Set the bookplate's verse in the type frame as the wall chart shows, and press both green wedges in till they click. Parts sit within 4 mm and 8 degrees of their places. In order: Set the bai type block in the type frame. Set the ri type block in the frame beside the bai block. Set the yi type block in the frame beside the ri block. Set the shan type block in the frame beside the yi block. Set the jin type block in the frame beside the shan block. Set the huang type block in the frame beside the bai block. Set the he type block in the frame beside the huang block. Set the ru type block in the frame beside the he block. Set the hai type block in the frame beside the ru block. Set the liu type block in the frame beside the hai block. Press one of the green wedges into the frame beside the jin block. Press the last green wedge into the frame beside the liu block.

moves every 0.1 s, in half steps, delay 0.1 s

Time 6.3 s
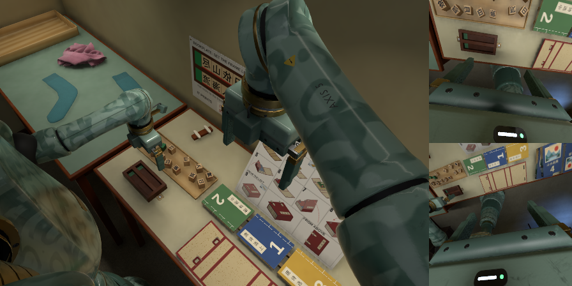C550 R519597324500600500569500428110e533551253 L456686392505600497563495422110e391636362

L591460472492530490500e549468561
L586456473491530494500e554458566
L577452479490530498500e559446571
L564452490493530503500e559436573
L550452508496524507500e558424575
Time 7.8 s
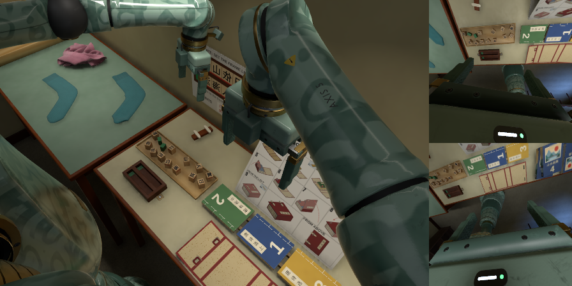C550 R519597324500600500569500428110e533551253 L484634427490599494555500416110e421571405

L486402577509474490500e493432513
L487414565506478491500e494446509
Re500500500 L489432547506482491500e495458503
L493456529505488495500e493476503
L496472516503494497500e498480501
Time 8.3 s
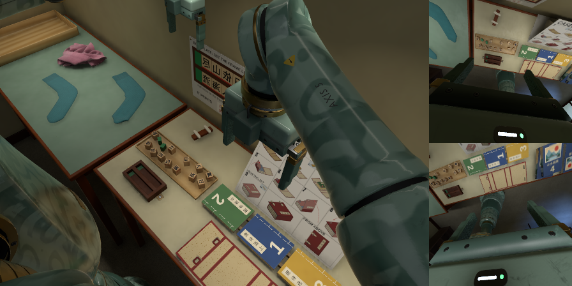C550 R519597324500600500569500428110e533551253 L481612444499600499571500430110e419557407

Le502490500
hold
hold
hold
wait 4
R498500500 L499500498
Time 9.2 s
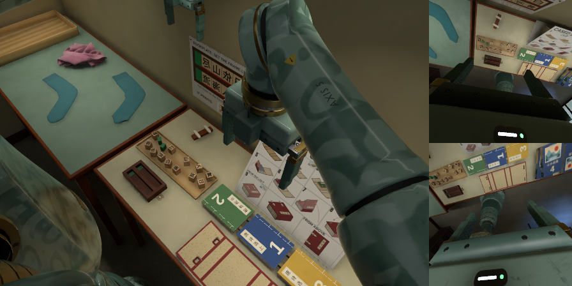C550 R519597324500600500569500428110e533551253 L480610446500600500572500431110e419556407

R498504500 L499504498e493512504
R498512500e500514498 L498510500e497520503
R500518500e500520498 L498518501e500526502
R500524500e500524498 L498522500e500530502
R500530498e500528498 L498530500e500538502
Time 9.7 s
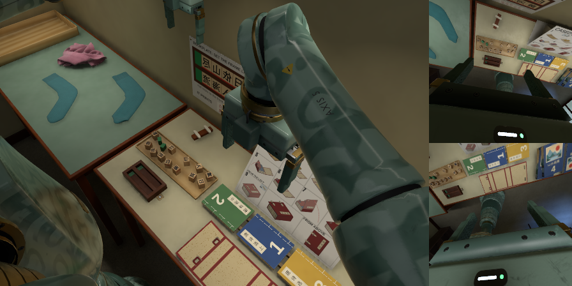C550 R519601324500600500569500428110e533555253 L480614446500600500572500431110e418561408

R499536498e500534498 L500536498e500544502
R500540500e500540498 L500542500e499550504
R500546500e502546500 L498548500e499554506
R500552500e502546499 L500554500e497556505
R498552500e502544499 L500552500e499556506
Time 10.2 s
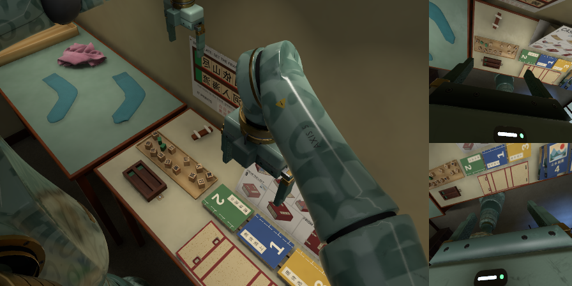C550 R519613324500600500569500428110e533566253 L480626446500600500572500431110e418575409

R498548500e500544498 L499548498e499552506
R500542500e500544498 L499542498e499548506
R500540498e500544498 L498540500e499546506
R498540500e502542499 L500542500500500500500e499544506
R498542500e502542500 L500544500e499546506
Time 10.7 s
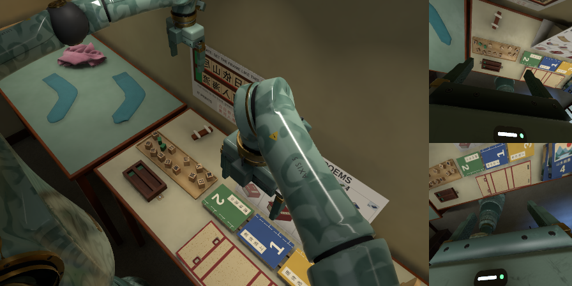C550 R519626324500600500569500428110e534577253 L480638446500600500572500431110e417588410

R500548500e502546500 L498546500e496552507
R500542500e502540499 L498540500e496546507
R498534500e502534500 L500534498e499538506
R499532498e502534500 L500534498e499538506
R499534498500500502500e502536500 L498534500e496538507
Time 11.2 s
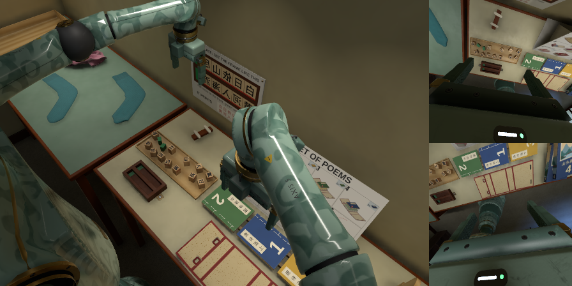C550 R519637324500600500569500428110e535588254 L481649446500600500572500431110e417600412

R500532500e502534500 L498532500e496536507
R500532500e502532500 L500530500e498534508
R498538500e504538501 L500538500e498542508
R498538500e504538501 L498540500e498542510
R500532500e504534501 L498534500e496538509
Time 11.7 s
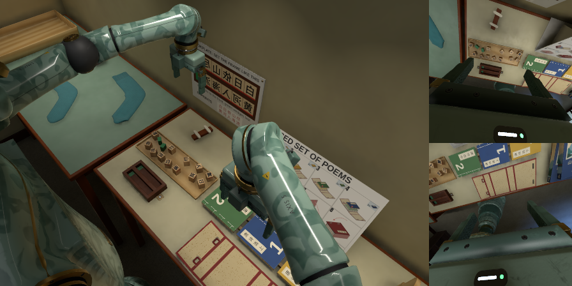C550 R519646324499600500569500428110e536597254 L480659446500600500572500431110e416611414

R500530500e504532501 L498530500e498536510
R498532500e504534501 L499532498e500536510
R498532500e504534501 L500532498e500536510
R500538500e504540501 L500538500e498540510
R500538498e506538501 L500538500e498540510
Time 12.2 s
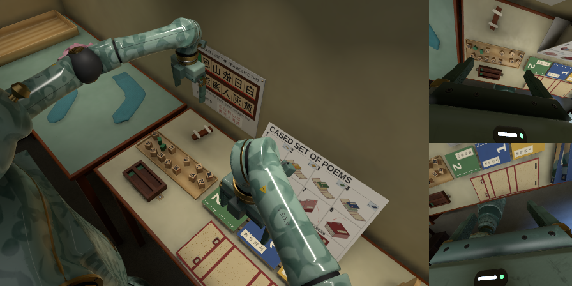C550 R519655324499600500569500428110e537607254 L481668446500600500572500431110e415621417

R500534500e504536501 L498534500e497538512
R498534500e506536501 L498534500e497538512
R498536500e506538501 L498536500e499540512
R500536500e506538501 L500536500e498540510
R500532500e506536501 L500532500e498536510
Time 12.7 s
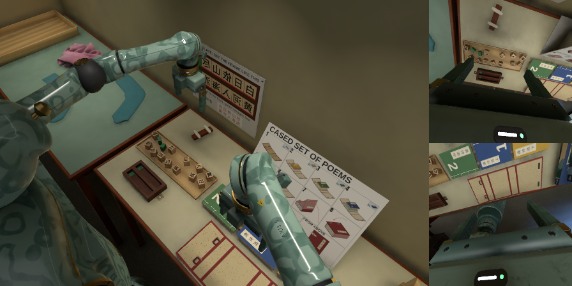C550 R519665324500600500569500428110e538617255 L480678446500600500572500431110e413631420

R500530498e506532501 L500530498e498532510
R499532498e506532501 L499532498e499534512
R498534500e505536503 L498534500e497536512
R500530500e505534503 L498530500e497534512
R500530500e506532501 L500530500e500532510
